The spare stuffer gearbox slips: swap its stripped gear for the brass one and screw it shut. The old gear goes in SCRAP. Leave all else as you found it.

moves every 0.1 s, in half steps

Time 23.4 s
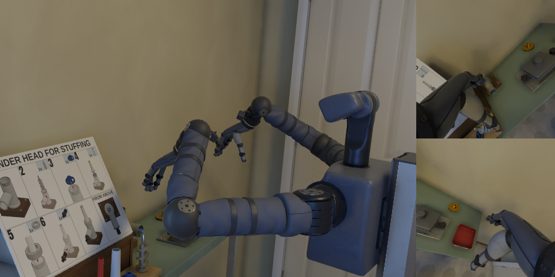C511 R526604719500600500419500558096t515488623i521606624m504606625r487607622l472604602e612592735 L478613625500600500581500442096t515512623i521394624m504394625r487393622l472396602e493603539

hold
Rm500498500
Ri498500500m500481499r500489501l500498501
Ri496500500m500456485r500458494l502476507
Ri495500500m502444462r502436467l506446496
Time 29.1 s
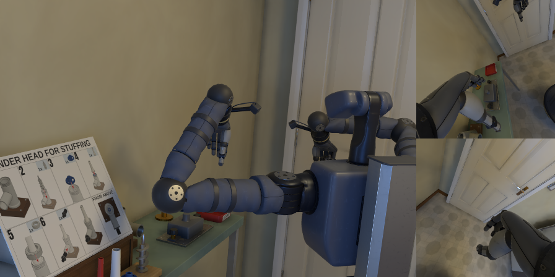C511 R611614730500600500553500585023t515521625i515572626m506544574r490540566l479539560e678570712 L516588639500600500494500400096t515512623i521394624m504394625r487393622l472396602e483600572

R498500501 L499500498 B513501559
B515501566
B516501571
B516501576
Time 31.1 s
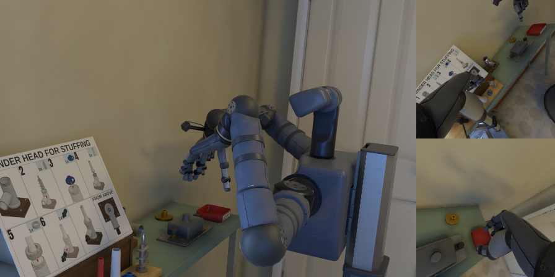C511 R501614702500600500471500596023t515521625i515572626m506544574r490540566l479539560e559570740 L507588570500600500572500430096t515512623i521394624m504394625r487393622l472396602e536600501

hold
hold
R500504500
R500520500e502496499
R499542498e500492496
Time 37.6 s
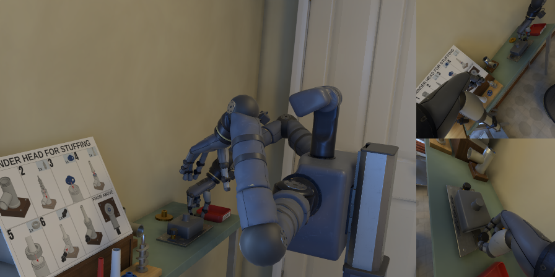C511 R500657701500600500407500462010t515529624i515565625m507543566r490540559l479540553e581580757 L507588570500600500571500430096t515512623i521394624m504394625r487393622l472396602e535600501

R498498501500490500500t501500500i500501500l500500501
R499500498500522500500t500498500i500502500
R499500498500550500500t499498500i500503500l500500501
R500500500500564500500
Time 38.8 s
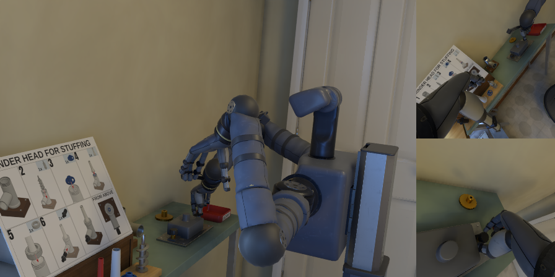C511 R500656701499600499467500594014t515527624i515568626m506543573r490540565l478539559e553581740 L507588570500600500572500430096t515512623i521394624m504394625r487393622l472396602e535600501

R502500499501498497500t501512497i502488497m500501499r500501498l501500499
R501500502502440499500t502517495i503483495m500500497r500500497
R501500502500402500500t501513497i502486496m500500497r500500497l501501497e567488552
R503500501500388500500t501514496i502486496m500500497r500500497
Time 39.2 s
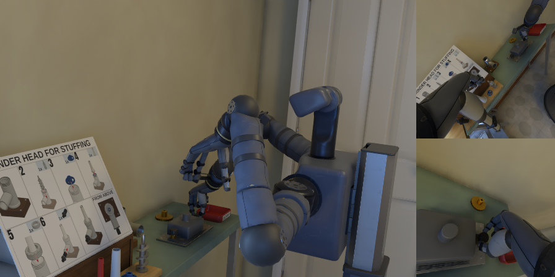C511 R500656701500600500428500569011t516529624i516565625m506543570r491540562l479540556e559580745 L507588570500600500571500430096t515512623i521394624m504394625r487393622l472396602e535600501

R502500499500388500500t501516495i501485495m500500497l500500498
R500500500500392500500t501518494i502483494m500500497r500500497l500500498
R500500500498398501500t501518494i502482494m500500497l500500498e576500538
R501500502498414501500m500500497r499500497l500501498e555486520
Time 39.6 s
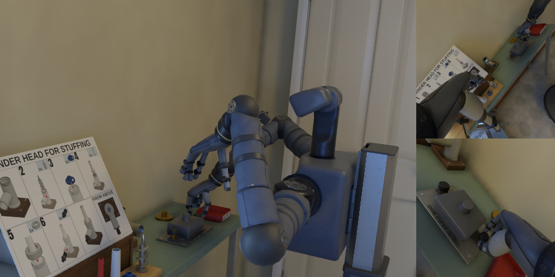C511 R500656701501600500400501499010t516530624i515565625m506544566r491540559l479540554e576580755 L507588570500600500571500430096t515512623i521394624m504394625r487393622l472396602e535600501

R501500502499428503500m500500497l500501498
R500500500498436501500
R498500501498452501500m500501498r500501498l500501498e508490499
R498500501499476503500
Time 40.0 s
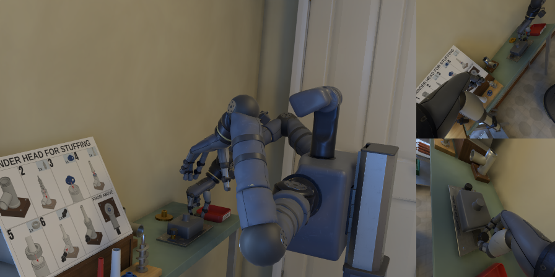C511 R500656701500600500408500460010t517529624i515565625m506544563r490541557l478541552e581578756 L507588570500600500571500430096t515512623i521394624m504394625r487393622l472396602e535600501

hold
Rt499518494r500502499
hold
Rt499509498i501491498r500501500
R497500499500502500500t501500500i500499500r500499500
R497500499501516497500t500498500i500501500e497510503
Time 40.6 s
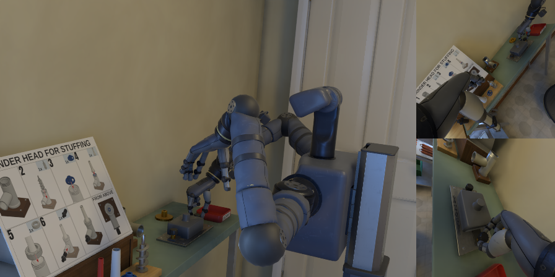C511 R500656701499600499408499460012t517528624i515565625m506545563r490542556l478542551e582578756 L507588570500600500571500430096t515512623i521394624m504394625r487393622l472396602e535600502

R499502498501542497500t500498500i500502500r500499500e494526507
R500502500500560500500
R498500501500570500500i500501500
R498498501500584500500
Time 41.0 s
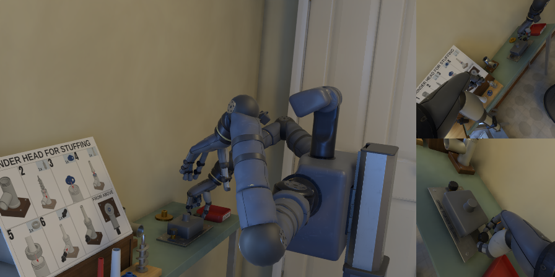C511 R500656701500600499400500498015t517526624i515567625m506545563r490541556l478542551e578582756 L507588570500600500572500430096t515512623i521394624m504394625r487393622l472396602e535600501

R499498498500596500500
R499500498500606500500
R499500498502612499500
R500500500501614497500e405498429
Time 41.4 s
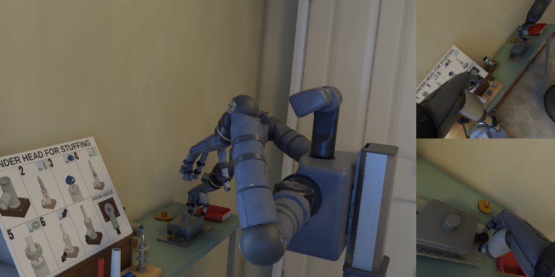C511 R500656701499600498419500559015t517526624i515567625m506545563r490541556l478542551e562582748 L507588570500600500572500430096t515512623i521394624m504394625r487393622l472396602e535600501

R500500500501608497500t498502500i500497500m500499511r500499509l501497509
R502500499501570497500t499502500r500499510l501497508
R502500499501522497500t499508498i501492498m500500507r500500507l501499505
R503500501502462499500t501514496i502485495m500501498r500501499l500501499
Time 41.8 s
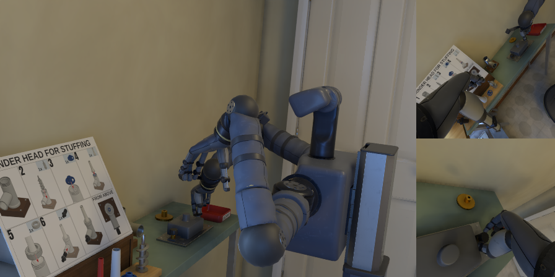C511 R500656701499600499468501595012t515528624i515566625m506543573r490540565l479539558e552582740 L507588570500600500571500430096t515512623i521394624m504394625r487393622l472396602e535600501

R503500501500414500500t502516496i503484495m500500497r500500497l501500497
R503500501500392500500t501512497i502487497m500500497r500500497l501500498e581492561
R502500499500386500500t500514496i502486496m500500497r500500497l501500498
R502500499500388500500t500517495i502484495m500500497l500500498
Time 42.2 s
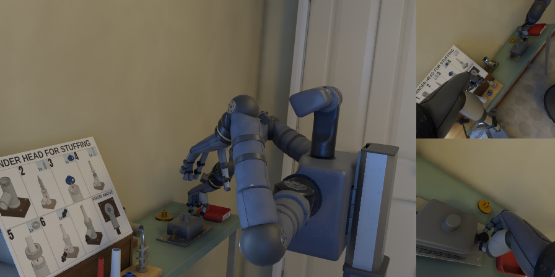C511 R500656701500600499420500560011t517529624i516565625m507544569r490540562l479539556e567581750 L507588570500600500571500430096t515512623i521394624m504394625r487393622l472396602e535600501

R501500502501394502500i503483494m500500497r500500497l500500498e583506544
R501500502499406503500m500500497l500500498e563490525
R501500502498422501500m500500497r500501497l500501498
R501500502498432501500
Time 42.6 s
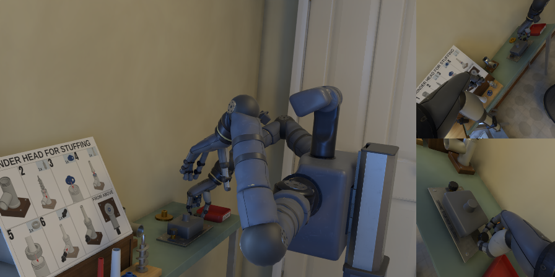C511 R500656701500600500401500485010t517529624i516565625m507544565r491541558l479540553e580580757 L507588570500600500571500430096t515512623i521394624m504394625r487393622l472396602e535600501

R498500501498442501500t499511497i501489497r500500499
R496500501499468503500t500503499i500497499m500500501r500499501l500499501
R498500501501500502500t499499500i500501500
R500502500500534500500t499498500i501502500
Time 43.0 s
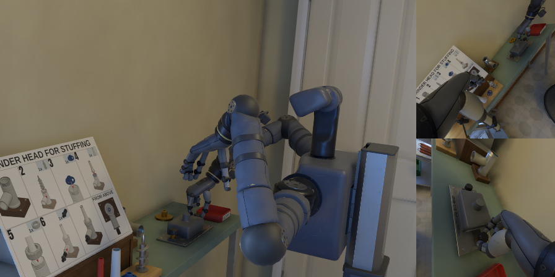C511 R500656701499600500407499462012t518528624i515565625m507544565r491540558l479539553e582580757 L507588570500600500571500430096t515512623i521394624m504394625r487393622l472396602e535600501

R499502498499558498500
R499500498500568500500
R498498501500582500500
R498500501500596500500
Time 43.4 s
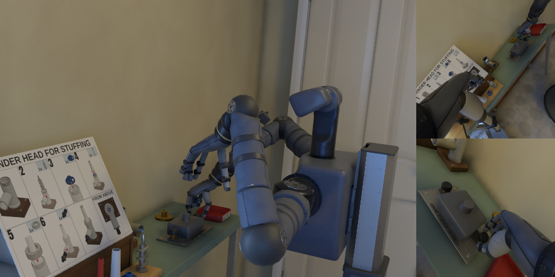C511 R500656701500600499401500511014t517526624i516567625m507544565r491540558l479539553e576581755 L507588570500600500572500430096t515512623i521394624m504394625r487393622l472396602e535600501

R498500501500604500500
R499500498502610499500e407492441
R499500498501614497500t500501500
R499500498501612497500t498501500i499501500m500500506r500500505l500500504
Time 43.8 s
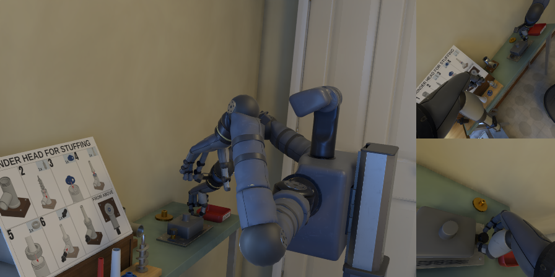C511 R500656701499600499438500579015t517526624i516567625m507544565r491540558l479539553e559581745 L507588570500600500572500430096t515512623i521394624m504394625r487393622l472396602e535600501

R502500499501580497500t498504500i499498500m500500509r499500508l500500506
R502500499501532497500
R503500501500472500500t500501500i500499500e514490508
R503500501500422500500t501508498i501493498m500500499r500501499l501500500
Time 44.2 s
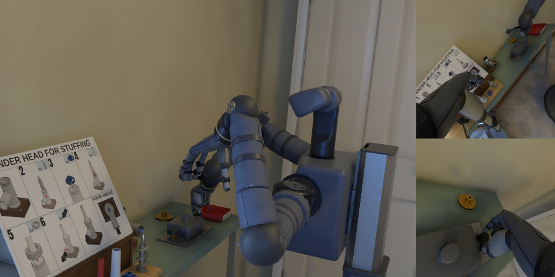C511 R500656701499600499460500592013t515528624i515567625m507544574r490540566l478539559e553581740 L507588570500600500571500430096t515512623i521394624m504394625r487393622l472396602e535600501

R503498501500394500500t501515495i502485495m500500497r500500497l501500497
R503500501500386500500t500518494i502483495
R501500502500388500500t500518494i503483495m500500497r500500497
R501498502501392502500i503484495m500500497r500500497l501500498e586504547
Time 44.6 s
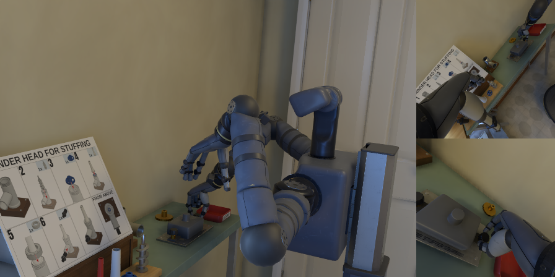C511 R500656700501600500407501536010t517530624i516564624m507544570r490540563l479539556e570581753 L507588570500600500571500430096t515512623i521394624m504394625r487393622l472396602e536600501

R501500502501404502500t499518494m500500497l501501498e566492528
R501500502498420501500m500500497r500500497l500501498
R499500503498432501500e528486507
R497500503498440501500t500514496i501487496m500500498l500500498
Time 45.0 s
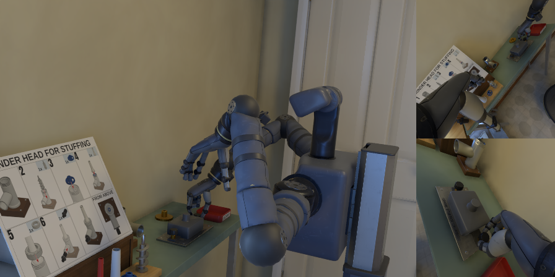C511 R500656700500600500403500476010t516530624i517564625m507544567r490540560l479540554e580579756 L507588570500600500572500430096t515512623i521394624m504394625r487393622l472396602e535600501

R497498503499462503500t500506499i500495499m500500501r500500501l501500500
R496500501499488503500t499500500i501501500l501500501
R498500501500522500500t498499500i501502500e498506501
R498500501501550497500
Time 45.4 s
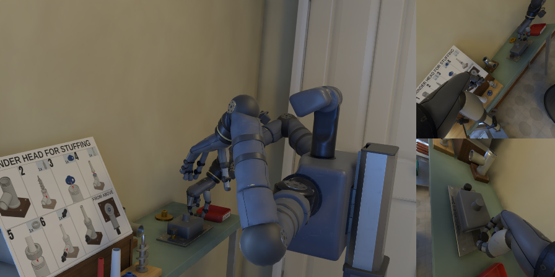C511 R500656701500600500406499467012t518528624i516565625m507544568r490540561l479540554e581579757 L507588570500600500571500430096t515512623i521394624m504394625r487393622l472396602e535600501

R498502501500564500500
R498500501500574500500
R499500498500590500500
R499500498500602500500t500501499
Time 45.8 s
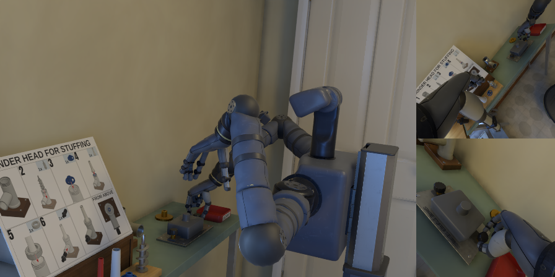C511 R500656701500600499401500512014t516527624i516567625m507544568r490540561l479540555e574580754 L507588570500600500572500430096t515512623i521394624m504394625r487393622l472396602e535600501

R497500499500608500500e410488444
R497500499502612499500
R499498498501614497500t501502500i500499500
R502500499501596497500t500499501i499498501m499500507r500500505l500499505
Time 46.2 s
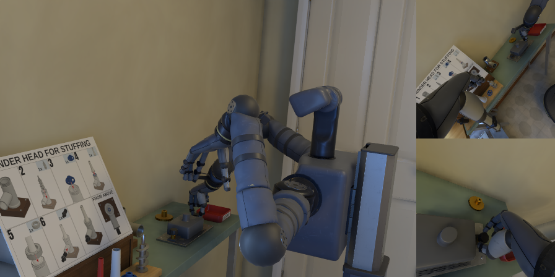C511 R500656701499600499448500586014t516527624i516567625m507544568r490540561l479540555e556579742 L507588570500600500571500430096t515512623i521394624m504394625r487393622l472396602e535600501

R502500499501552497500t500498501
R502500499501498497500t500504499i500497499m500500505
R502502499500440500500t501512497i501490496m500500498r500501499l500500499
R502502499500402500500t502516496i502486495r500500497e567490554
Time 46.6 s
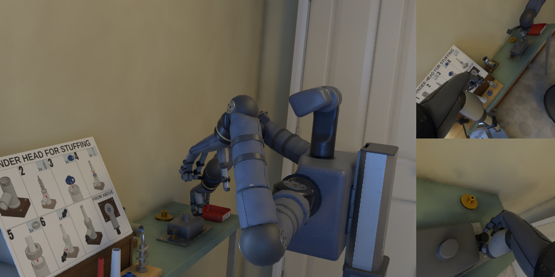C511 R500656701500600500452500587012t516528624i516565625m506544574r490540565l479539559e555580741 L507588570500600500571500430096t515512623i521394624m504394625r487393622l472396602e535600501

R503498501500388500500t501516495i502485495m500500497l501500497
R501498502500388500500t500516495i502485495m500500497r500500497
R500500500500390500500t500517495i502483495m500500497r500500497l501501498e589508554
R500500500499398503500m500500497l500500498e576498538
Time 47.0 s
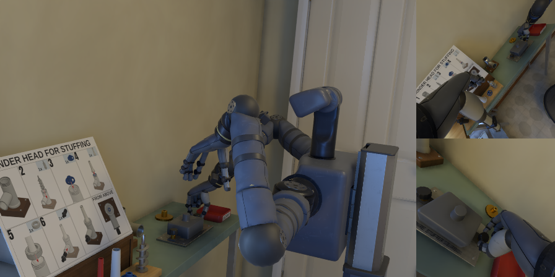C511 R500656701501600500403501525010t516529624i515565624m506544569r490540562l479539556e573580753 L507588570500600500572500430096t515512623i521394624m504394625r487393622l472396602e535600501

R501500502499414503500m500500497r500500497l500500498
R501500502498430501500e533486509
R499500503498436501500m500500497r500501497l500501498
R496500501499450503500
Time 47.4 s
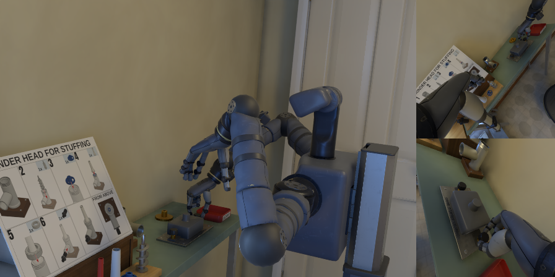C511 R500656701500600500403500475010t516529624i515565625m506544566r490540559l479539554e581577756 L507588570500600500572500430096t515512623i521394624m504394625r487393622l472396602e535600501

R496498501499474503500
Rt499518495m500501498r499501499l500501498
R498500501
hold
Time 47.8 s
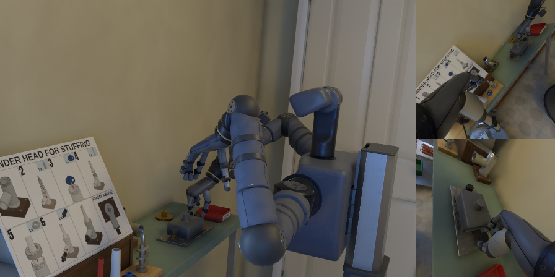C511 R500656701499600500409499459011t517529624i515564625m507544563r490541557l478541551e581578756 L507588570500600500571500430096t515512623i521394624m504394625r487393622l472396602e535600501

Rt499510497i502491497
R498500501500502500500t500501500i500499500m500499501l500500501
R498500501499514498500t500498500i500501500r501500500
R499502498501538497500t500498500i500502500e493522505
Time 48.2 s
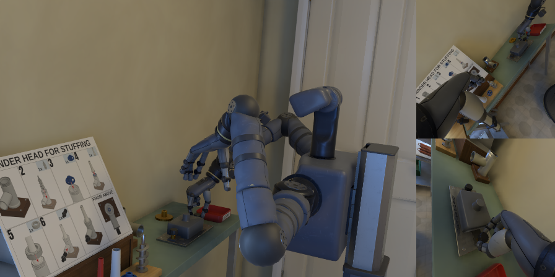C511 R500656701499600499408499461012t518528624i515565625m507544564r490542557l478541551e581578756 L507588570500600500571500430096t515512623i521394624m504394625r487393622l472396602e535600501

R500502500502558499500
R499500503501570502500
R498498501500582500500
R499500498500596500500
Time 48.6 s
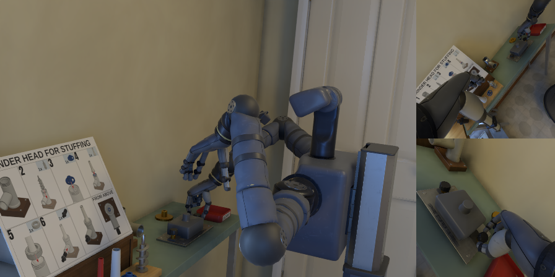C511 R500656701500600499401500512015t517526624i515567625m507544564r491542557l478541552e576581755 L507588570500600500571500430096t515512623i521394624m504394625r487393622l472396602e535600501

R499500498500606500500
R499500498500610500500
R499500498501614497500e406494431
R500500500501612497500t498502500m500500508r499499507l501498506
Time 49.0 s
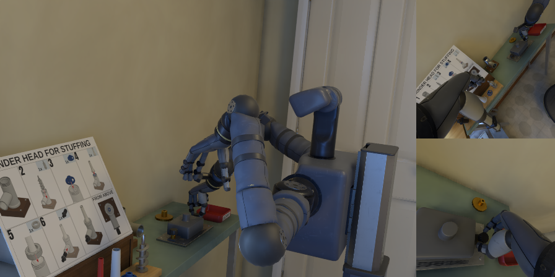C511 R500656701499600499440500580015t517526624i515567625m507544564r491542557l478541552e558581745 L507588570500600500572500430096t515512623i521394624m504394625r487393622l472396602e535600501

R501500497501574497500t498500500i500497500m500500510r499499509l501498508
R503500497501526497500
R503500501500468500500t500501500i500499500
R503502501500418500500t501509498i501493498m500500499r500500499l500500499
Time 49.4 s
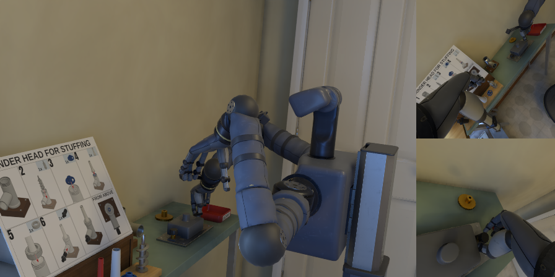C511 R500656701499600500459500591014t515527624i515566625m507543574r490541566l479539560e554581741 L507588570500600500571500430096t515512623i521394624m504394625r487393622l472396602e535600501

R502500499500392500500t501512497i502490497m500500497r500500497l500500497
R502500499500386500500t500512497i501489497l501500497e590500562
R503500501500390500500t499513497i501488497m500500497r500500497l501501497
R501500502500394500500t500515496i502486496m500500497r500500497
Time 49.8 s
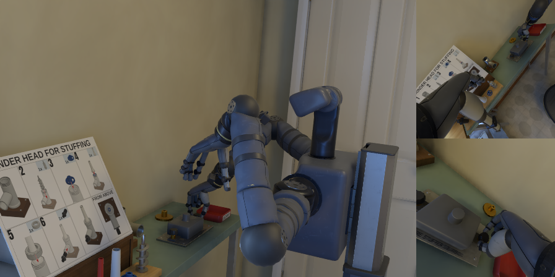C511 R500656700500600500406500534010t517529624i515565625m507544571r490541563l479539557e571581753 L507588570500600500571500430096t515512623i521394624m504394625r487393622l472396602e535600501

R501500502500406500500t500517495i503485495m500500497l500500498e567494530
R501500502498420501500i503484495m500500497r500500497l500500498
R499500503498432501500t499519494i502482494m500500497l500500498e528486507
R499500503498442501500t499513496i501487496m500500498
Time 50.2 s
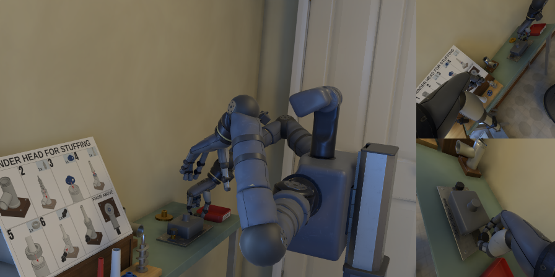C511 R500656700501600500402501480010t516530624i516564625m507544567r490541560l479540554e581580757 L507588570500600500572500430096t515512623i521394624m504394625r487393622l472396602e535600501

R497498503499466503500t500504499i501496499m500500501r500500501l500500501
R496500501498496501500t500499500i501501500m500500502
R498500501500530500500t499498500i501502500e496506501
R500500500500556500500i500502500
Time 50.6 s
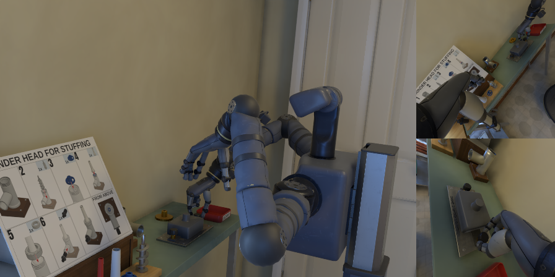C511 R500656701500600500405500468013t518527624i516566625m507544568r490540560l478540555e581580757 L507588570500600500571500430096t515512623i521394624m504394625r487393622l472396602e535600501

R498502501500568500500
R498500501500580500500
R499500498500594500500e434492467
R497498499500604500500t500501500i500499500
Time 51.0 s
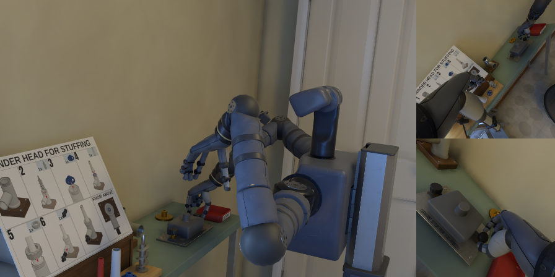C511 R500656701500600499404500526014t517526624i516567625m507544568r490540560l478540555e573581754 L507588570500600500571500430096t515512623i521394624m504394625r487393622l472396602e535600501

R499500498500610500500
R499500498499614498500e406498433
R500500500501614497500t499501500i499501500m500500503r500500503l501499502
R502500499501584497500t499503500i500498500m499500506r500500506l501499505
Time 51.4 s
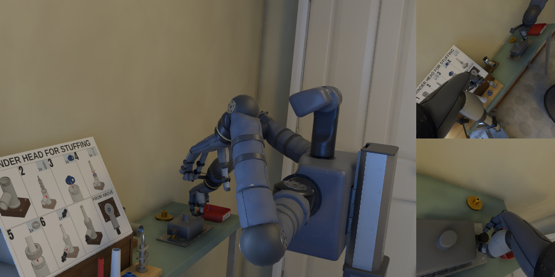C511 R500656701499600499454500589014t516526624i516567625m507544568r490540561l479540555e555580742 L507588570500600500572500430096t515512623i521394624m504394625r487393622l472396602e535600501

R502500499501538497500t500511498i501491498m499500504r500500503l500500503
R503500501501480497500t501518495i502483495m500500498r500501498l500501499
R503500501500426500500t501518494i502482494m500500497r500500497l501500497
R503500501500396500500t501519494i503482494m500500497r500500497l501501498e576488559
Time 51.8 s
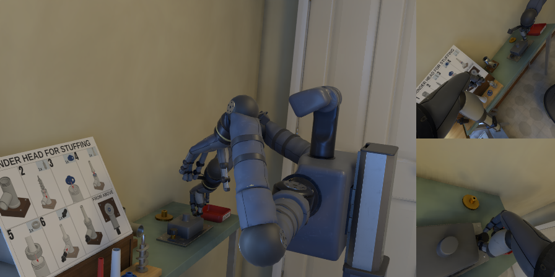C511 R500656701499600499447500585010t516530624i515565625m506543570r490541562l479540556e556580743 L507588570500600500571500430096t515512623i521394624m504394625r487393622l472396602e535600501

R503500501500386500500m500500497r500500497l501501498
R501500502500388500500m500500497l500500498
R501500502500392500500t500519494m500500497r500500497l500500498
R501500502501402502500m500500497r500501497l500500498e570496531
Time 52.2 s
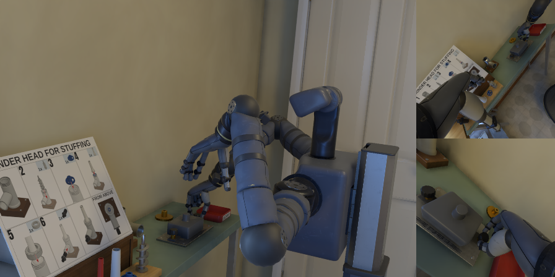C511 R500656701501600500402501520010t517530624i517564625m506543566r490541559l479540554e574581754 L507588570500600500571500430096t515512623i521394624m504394625r487393622l472396602e535600501

R501502502499418503500
R499500503498430501500m500501498l500501498e531484508
R499500503498436501500t500516495i501485496
R496500501499458503500t500507498i500494498l500500499
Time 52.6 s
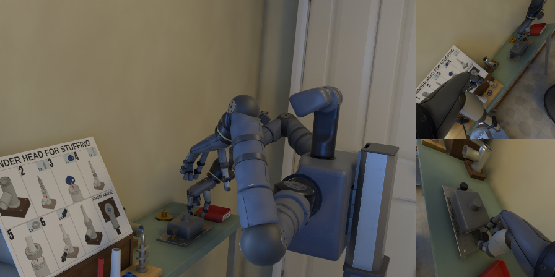C511 R500656701500600500406500466010t516530624i516564625m506544564r490542557l478541552e581578756 L507588570500600500571500430096t515512623i521394624m504394625r487393622l472396602e535600501

R496500501499486503500t500499500i500501500m500499501r500500501l500499501
R498502501500520500500t499498500i501502500e499508503
R498502501499548498500i501502500
R498502501499564498500
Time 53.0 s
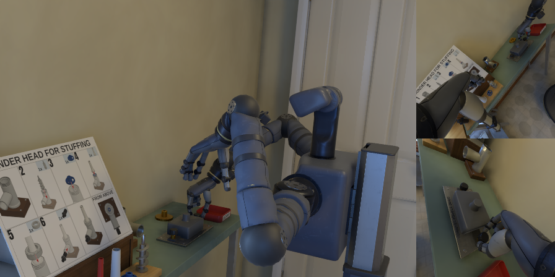C511 R500656701500600500403500476013t517527624i517566625m506543565r490542558l478540553e581579757 L507588570500600500571500430096t515512623i521394624m504394625r487393622l472396602e535600501

R498500501500574500500
R500500500500588500500
R499500498500600500500e425490460
R497500499500608500500
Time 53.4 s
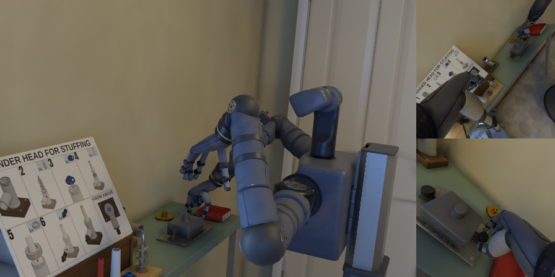C511 R500656701500600499407500538014t516527624i517567625m506543565r490542558l478540553e570579752 L507588570500600500572500430096t515512623i521394624m504394625r487393622l472396602e535600501

R497498499502612499500
R499500498501614497500i500499500e410498431
R502500499501600497500t499501500i498498501m500500510r500499508l501499507
R502500499501556497500t499500500
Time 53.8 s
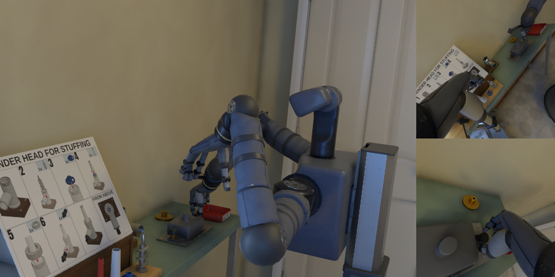C511 R500656701499600499462500592014t516526624i516566625m506543567r490541560l478540554e553579740 L507588570500600500571500430096t515512623i521394624m504394625r487393622l472396602e536599501

R502500499501504497500i499497500
R502500499500446500500t500506499i500495498m500501501l500500501
R503500501500404500500t501514497i502488496m500500497r500500497l500500498
R503500501500388500500t502519494i503483494
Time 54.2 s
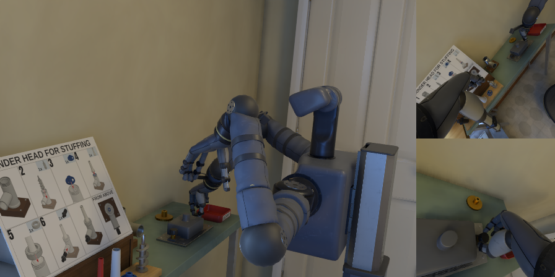C511 R500656701500600499437500577012t516528624i515565625m506544573r490541565l479539559e559579744 L507588570500600500571500430096t515512623i521394624m504394625r487393622l472396602e536599501

R502500499500388500500t501519494i503483494m500500497l501500497e592502562
R500500500500390500500m500500497r500500497
R500500500501396502500m500500497l501501497e577502539
R501500502499412503500m500500497r500500497e555488522
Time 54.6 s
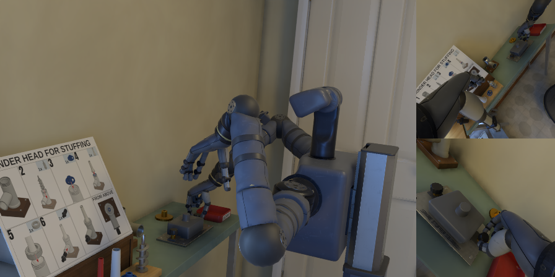C511 R500656701500600501400500509010t516529624i516564625m507543569r490540561l479539556e576579755 L507588570500600500572500430096t515512623i521394624m504394625r487393622l472396602e535600501

R501500502498428501500m500500497r500500497l500500498
R498500501498438501500m500500497l500500498
R498498501498448501500m500500497r499501497l500500498
R496498501498472501500
